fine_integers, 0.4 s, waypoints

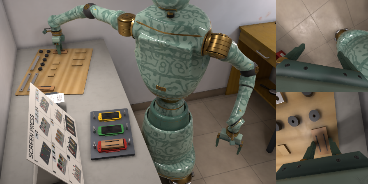R 56 -808 821, 1 0 -100, -86 -50 -1, 43. L 83 406 528, 1 0 -100, 0 -100 0, 110. Base. Camera 1240 459 1744, -69 -38 -61, -48 87 0
5560,-80842,82053,-27191,15620,-93,4313,8313,40630,52752,-31397,27,-127,11000,0,0,0

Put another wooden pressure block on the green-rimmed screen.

5589,-80867,82884,-27245,15638,-73,3913,8320,40639,52742,-31399,27,-127,11000,5,5,4
